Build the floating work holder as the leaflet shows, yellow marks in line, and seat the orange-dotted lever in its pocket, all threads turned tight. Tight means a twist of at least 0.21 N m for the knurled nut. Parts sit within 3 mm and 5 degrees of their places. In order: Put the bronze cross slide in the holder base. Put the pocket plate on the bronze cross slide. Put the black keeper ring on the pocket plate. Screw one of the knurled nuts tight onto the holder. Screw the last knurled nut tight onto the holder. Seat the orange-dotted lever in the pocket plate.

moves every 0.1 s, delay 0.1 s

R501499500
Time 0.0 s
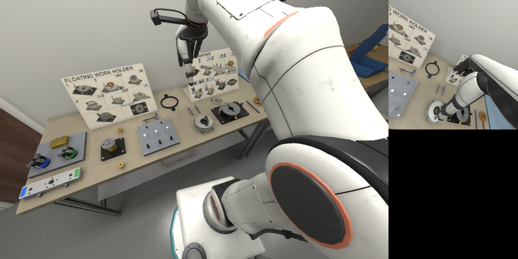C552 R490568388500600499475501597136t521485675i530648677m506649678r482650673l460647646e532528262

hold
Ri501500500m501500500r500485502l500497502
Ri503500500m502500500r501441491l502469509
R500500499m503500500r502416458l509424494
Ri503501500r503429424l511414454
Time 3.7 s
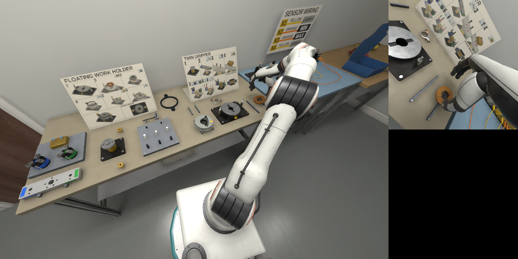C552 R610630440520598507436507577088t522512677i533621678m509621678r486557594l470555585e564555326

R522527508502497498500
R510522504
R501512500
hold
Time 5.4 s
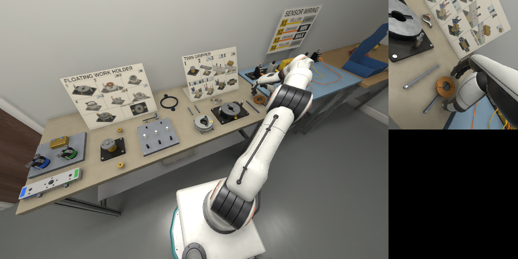C552 R617641443522597510434507575088t522512677i533621678m509621678r486557594l470555585e570565332

R497501500500501500500
R495502500500502500500
R496503499
R498504499
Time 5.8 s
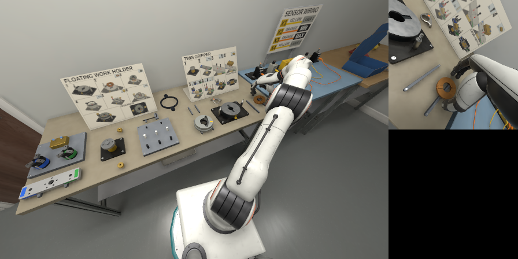C552 R616642443522597509435507576088t522512677i533621678m509621678r486557594l470555585e570565332

R499505499
R499505499
R499504499
R499504499
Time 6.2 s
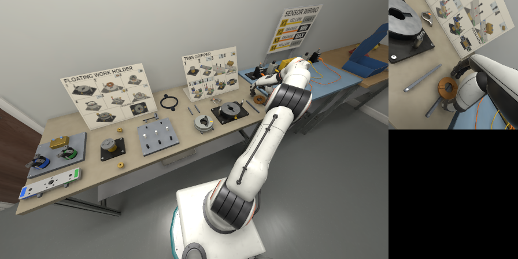C552 R616645444522597509435507576088t522512677i533621678m509621678r486557594l470555585e569565332

R499504499
R499504499
R499504498
R499504498
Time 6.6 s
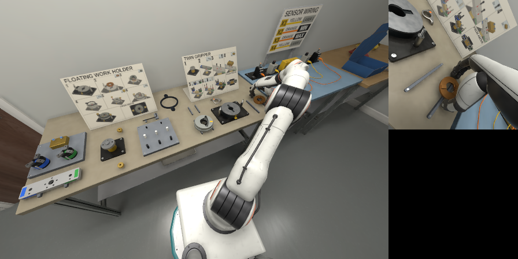C552 R616647444522597509435507576088t522512677i533621678m509621678r486557594l470555585e570565332

R499499499
R500498499
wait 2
Ri501500500
hold
Rt500501500
Rt500505500i500495500m500495500
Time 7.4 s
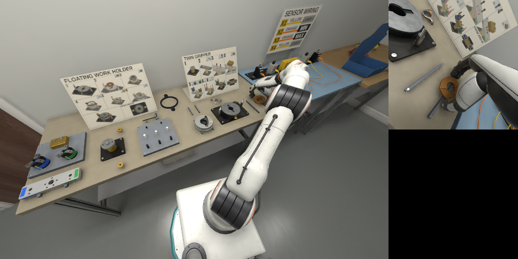C552 R616648444521597509435507576088t522512677i534621678m509621678r486557594l470555585e570565332

hold
Rt500505500i499495500m500495500
Rt500499500i500495500m500495500
Ri500495500m500495500
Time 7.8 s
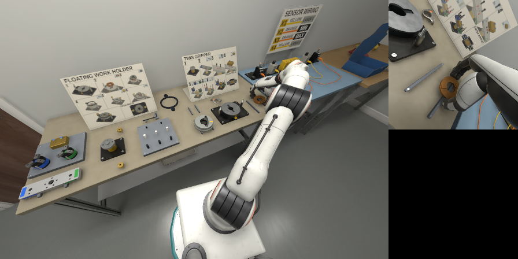C552 R616648444522597509435507576079t522516677i534616678m509616678r486557594l470555585e570565332

Ri500495500m500495500
Ri500495500m500495500
Ri500499500m500495500
Rt500505500i500498500m500499500
Rt501520498i499493499m500494498r500501497l501501497
